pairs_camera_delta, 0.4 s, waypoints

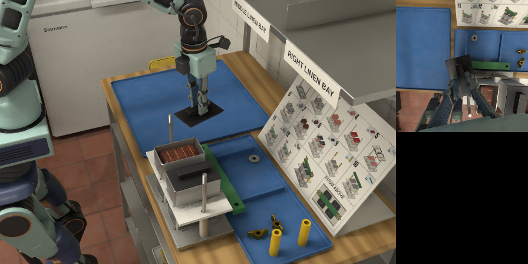R 3 -74 1277, 7 73 68, 63 50 -60, 17. Base. Camera 970, 0 -77 -64

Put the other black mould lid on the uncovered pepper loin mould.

position x=-6 y=+61 z=-75 rotation rx=+0.3 ry=+12.1 rz=+8.7 grip=-6 | base forward=+0 left=+0 turn_left=+0.0
